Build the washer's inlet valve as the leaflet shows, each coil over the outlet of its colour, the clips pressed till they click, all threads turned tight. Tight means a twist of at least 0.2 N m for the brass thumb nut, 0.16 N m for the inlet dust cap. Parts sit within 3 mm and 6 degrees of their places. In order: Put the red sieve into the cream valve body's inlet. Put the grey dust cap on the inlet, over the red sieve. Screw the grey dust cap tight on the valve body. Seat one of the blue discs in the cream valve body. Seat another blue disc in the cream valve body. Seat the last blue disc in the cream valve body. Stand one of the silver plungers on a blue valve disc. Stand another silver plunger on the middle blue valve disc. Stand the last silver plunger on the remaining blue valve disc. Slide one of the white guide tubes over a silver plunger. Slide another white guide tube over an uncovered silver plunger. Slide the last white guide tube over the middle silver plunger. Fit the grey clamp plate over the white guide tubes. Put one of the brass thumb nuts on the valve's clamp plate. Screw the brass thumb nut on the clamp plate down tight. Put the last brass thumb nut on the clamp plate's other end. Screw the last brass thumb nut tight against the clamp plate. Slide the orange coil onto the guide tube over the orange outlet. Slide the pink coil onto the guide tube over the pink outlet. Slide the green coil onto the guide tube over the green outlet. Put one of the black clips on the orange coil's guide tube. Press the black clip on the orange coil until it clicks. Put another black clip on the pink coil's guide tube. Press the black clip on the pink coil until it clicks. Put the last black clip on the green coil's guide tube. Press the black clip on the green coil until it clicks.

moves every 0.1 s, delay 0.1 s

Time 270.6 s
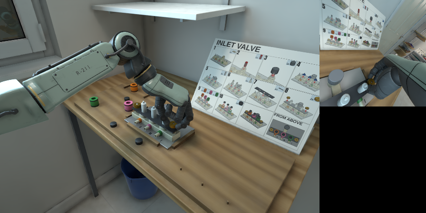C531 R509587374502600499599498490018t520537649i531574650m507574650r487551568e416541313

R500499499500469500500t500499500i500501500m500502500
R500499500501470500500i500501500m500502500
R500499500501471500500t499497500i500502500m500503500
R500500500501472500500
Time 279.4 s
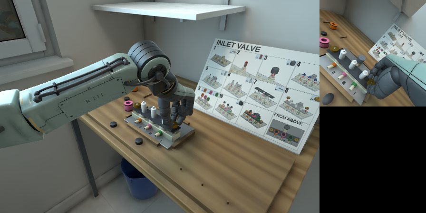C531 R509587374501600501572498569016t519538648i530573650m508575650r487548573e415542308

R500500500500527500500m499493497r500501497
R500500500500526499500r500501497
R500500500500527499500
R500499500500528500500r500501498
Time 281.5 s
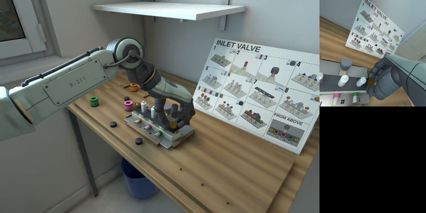C531 R509587374501600500593499537023t520535649i531577650m508577650r487552567e413542308

R500499499501473500500r500499503
R501499499501473500500r500497507
R501500500500472500500r500497508
R500500500500472500500r500498507
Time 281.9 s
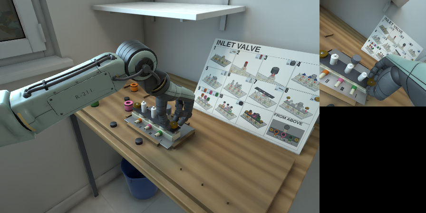C531 R509587374501600501565498576024t520534649i531578650m508578650r487549574e417541308

R500500500500471500500t500504500i500496500m501497500r500500506
R500500500500468501500t500505500i500495500m501495500r500500504
R501499500501470501500i500495500
R501499500501483501500t499500500i500499500m500499500
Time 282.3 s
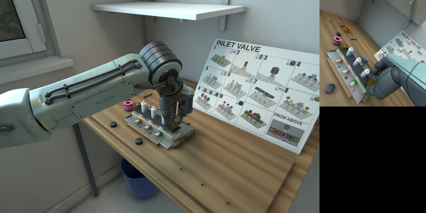C531 R509587374501600502524498597018t520537649i531574650m508575650r487548580e427540311

R500500500t500505498i499498499m500498499r500500499
Rt500510497i499496498m499497498r500500496
R499500500500504500500t500509498
R499500500500516500500m500496499r500500496
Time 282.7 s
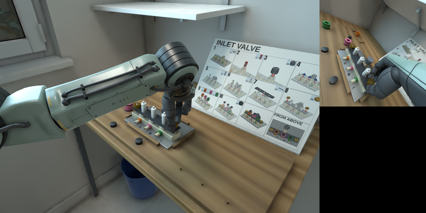C531 R509587374500600502523498597016t520538648i531573650m508574649r487548577e427540311

R499499500499528500500r500500497
R500499500500532500500t502509498i499496499m500496499r500500497
R500500500500531499500t502510497i499495499m500495498r500500497
R500500500500529499500t502511497i499494499r500501497
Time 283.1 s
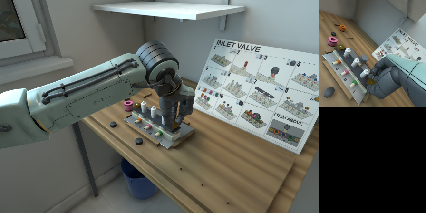C531 R509587374501600501563498578016t519539648i531573650m508574650r487548573e417541308

R500500500500528499500m500494498r500501497
R500500500500527499500r500501497
R500500500500527500500t501511497
R500500501500527500500r500501498
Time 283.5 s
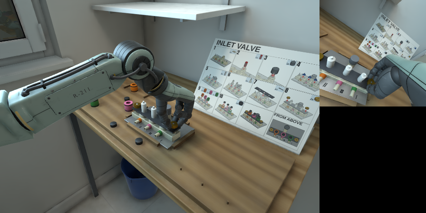C531 R509587374501600501589498545015t520539648i531573650m508574650r487550569e413542307

R500500501499527500500
R500500500499528500500r499502499
R500500500500530500500
R500500500500531500500t502511497
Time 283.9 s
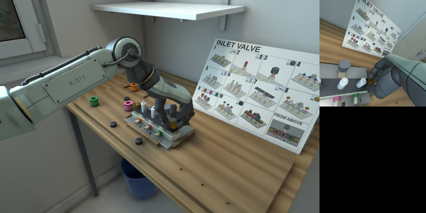C531 R509587374502600500600498508015t520539648i531573650m508574650r486551567e415541311

R500499500499523500500t501505499i499497499m500498499
Rt499500500i500501500m500501500r501499500
R500500499500493501500t500499500
R500500499500478500500i500501500m500501500
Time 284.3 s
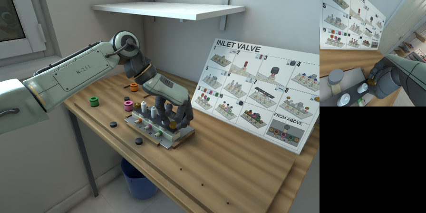C531 R509587374502600499599498483018t520537649i531574650m508575650r486551567e417541313

R500500499500471500500t500499500i500501500m500501500
R500500500500470500500i500502500m500502500
R500499500501471500500t499497500i500503500m500504500
R500500500501472500500m500503500
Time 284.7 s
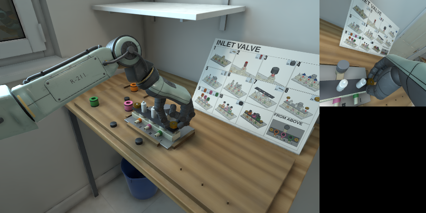C531 R509587374502600500595499531022t520535649i531577650m508577650r487551567e413542308

R500500500501472500500i500502500r500499502
R500499500501473500500t500500499r500499506
R501499500501473500500t500501500r500497507
R501500500501472500500r500498507
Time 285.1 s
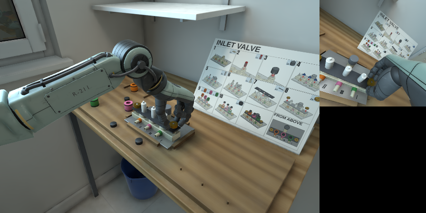C531 R509587374501600501577498563026t520534648i531579650m508579650r487550572e415542308

R500500500500472500500i499500500r500499506
R500500499500471500500t500502500i499495500m500496500r500500505
R500500499500469501500t500505500i500493500m500495500
R501499500500470501500t500505500i500493500m500495500
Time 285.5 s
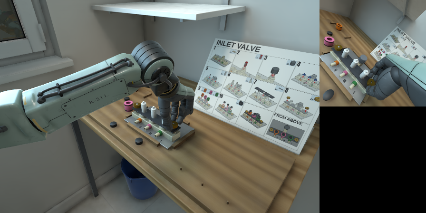C531 R509587374501600501542498591022t520535649i531576651m508577650r487548579e423540310

R501499500500481501500t500505500i500499499m500499500
R500500500t500503499i499497499m500498499r500500499
Rt500508497i499494498m500496498r500501497
R499500500500503500500t500512496i499491498m500494498r500500496
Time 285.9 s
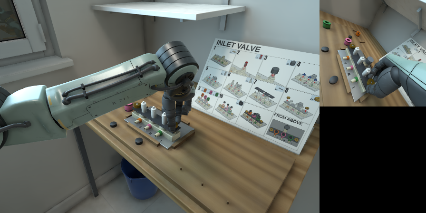C531 R509587374500600502520498598017t520537649i531574650m508574650r487548579e428539311

R500500500500515500500r500500496
R500500500500528500500t501513497m499494498r500500497
R499499500500532499500r500500497
R499499500500530499500r500500497
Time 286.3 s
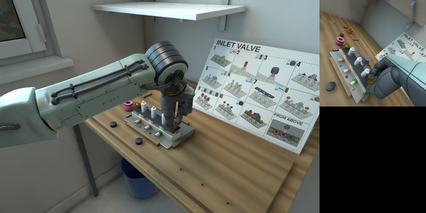C531 R509587374501600501553499585015t519539649i531572650m508574650r487548574e420541309

R500500500500529500500r500501497
R500500500500528500500r500501497
R500500500500527499500
R500500500500527499500r500501497
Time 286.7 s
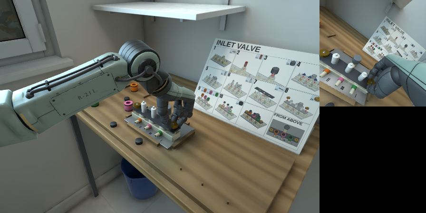C531 R509587374501600501584498555015t519539649i532573650m507574650r487549570e413542307

R500500500500527499500
R500500500500527500500
R500500500500528500500r499502499
R500500500499529500500
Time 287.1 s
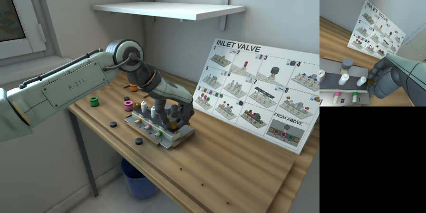C531 R509587374502600501599498515015t519539649i532573650m507573650r487551568e414542309

R500500500499531500500
R500500500500525500500t501506499i499496499m500497499r500499500
Rt499500500i500499500m500500501
R500500499500495501500t500499500i500501500m500501500
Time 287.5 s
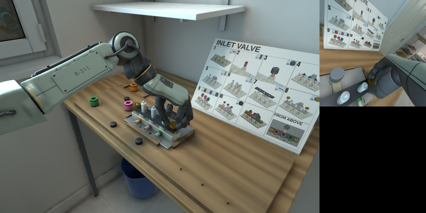C531 R509587374502600500598498482016t519538649i532573651m507574650r486551567e417541314

R500500499500479501500
R500500499500471500500t500500499i500501500m500501500
R500500500500470499500t500499500i500501500m500502500
R500499500500471500500t500496500i500504500m500505500
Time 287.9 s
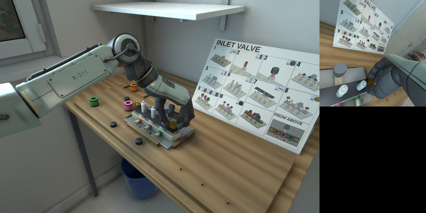C531 R509587374502600500598498519020t520536649i532575651m507575650r486551567e414542309

R500500500500472500500t500496500m500505500
R500500500501472500500t500498500m500502500
R500499499501473500500i499502500r501498505
R501499500501473500500t500501500i499501500r501499506
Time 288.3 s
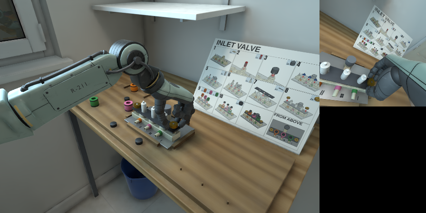C531 R509587374501600500584499554027t520533649i532578651m507579650r486551568e414542307

R501500500501472500500i499500499m501499500r500500508
R501500500501472500500r500499507
R500500500500471500500t500504500i500494500m500497500r500499506
R500499500500469500500t500506500i500495500m500494500
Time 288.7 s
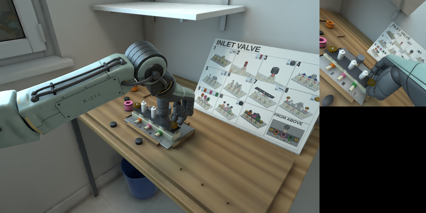C531 R509587374502600501554498584025t520534649i531578650m508578650r487549578e420541309

R500499500500469501500i500495500
R501500499500480501500t500502499m500499499
R501500500500493501500t500506498i499496499m500498498r500500499
Rt500511497i499494498m500496498r500500496
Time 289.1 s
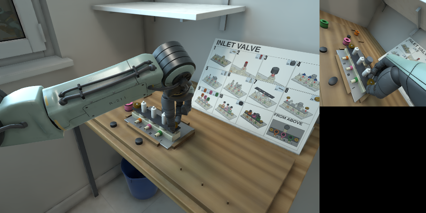C531 R509587374501600502520498598018t520537649i531574651m508574650r487549580e428539311

R499500500500502500500t500509498m500497499
R500500500500514500500t501509498m500497499r500500496
R500500500500527500500r500500497
R499499500500532500500t501510498r500500497
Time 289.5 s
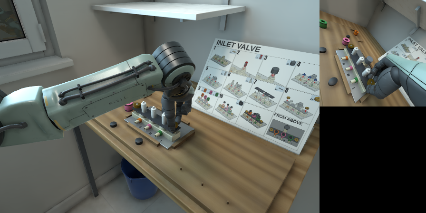C531 R509587374500600501534498594017t519538649i531573650m508574649r487549575e423541310

R499499500500531500500t501511497i499494498m500496498r500500497
R500500500500529499500t502512496i499493498m500495498r500501497
R500500500500528499500r500501497
R500499500500527499500r500501497
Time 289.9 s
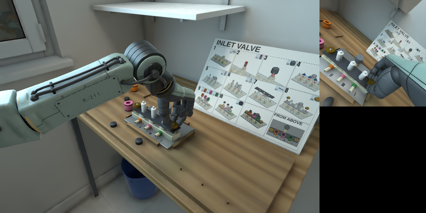C531 R509587374501600501577498564016t520538648i531573650m508574649r487550570e414542308

R500499500500526499500
R500499500500527500500t501512497r500501498
R500499500500528500500
R500499500500528500500
